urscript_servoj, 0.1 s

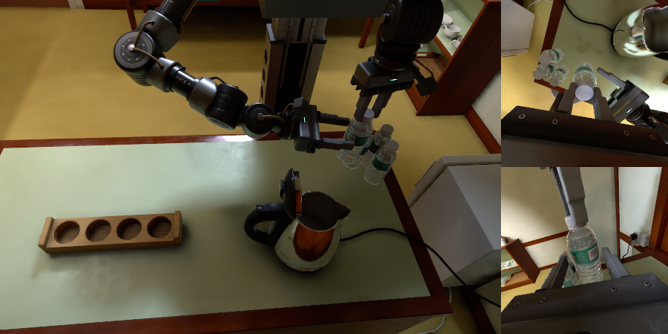R joints 53 41 -77 105 -10 17 -123, 509 -22 1022, 14 99 -9, 99 -14 0, 64. L joints 123 -4 -123 91 -53 32 -162, 515 4 1091, 0 0 -100, 20 -98 0, 31. Torso joints 789. Camera 998 -328 1568, -59 11 -80, 10 99 5
servoj([0.9241, 0.7174, -1.3496, 1.8304, -0.1832, 0.2916, -2.1436]) # right
rq_move(106) # right
servoj([2.1505, -0.0784, -2.1517, 1.5908, -0.9294, 0.5642, -2.8309]) # left
rq_move(184) # left
set_torso([0.789])

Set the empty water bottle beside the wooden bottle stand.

servoj([0.9264, 0.6640, -1.3529, 1.8108, -0.1844, 0.2552, -2.1481]) # right
servoj([2.1525, -0.0787, -2.1502, 1.5916, -0.9301, 0.5652, -2.8296]) # left
rq_move(255) # left
